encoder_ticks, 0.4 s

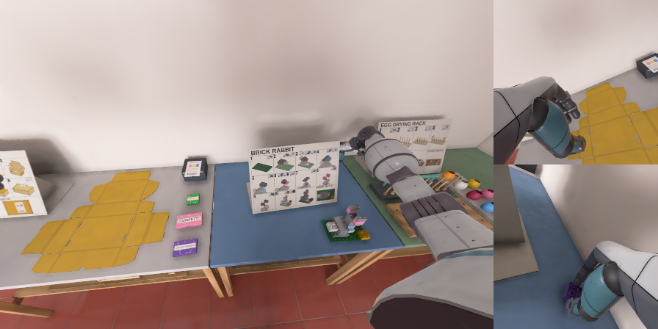R joints 47 51 -6 51 79 -69 -63, 700 -714 35, 0 0 -100, 86 51 0, 12, tips 21 34 153, 23 80 155, 9 54 83. L joints 119 90 -92 121 75 -66 34, 590 478 393, 1 0 -100, -100 0 -1, 36, tips 21 -30 154, 30 -86 154, 5 -87 154. Torso joints 514. Base. Camera 170 -27 710, 69 -23 -69, -32 -95 0
2585,2625,1976,2632,2948,1260,1333,12,21,34,153,23,80,155,9,54,83,3403,3076,1006,3419,2901,1298,2430,36,21,-30,154,30,-86,154,5,-87,154,514,0,0,2048

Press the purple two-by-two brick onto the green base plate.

2384,2682,2068,2848,2949,1321,1532,0,24,60,145,27,53,146,9,55,80,3403,3076,1005,3419,2901,1298,2430,36,21,-30,154,30,-87,154,5,-87,154,514,0,0,2048
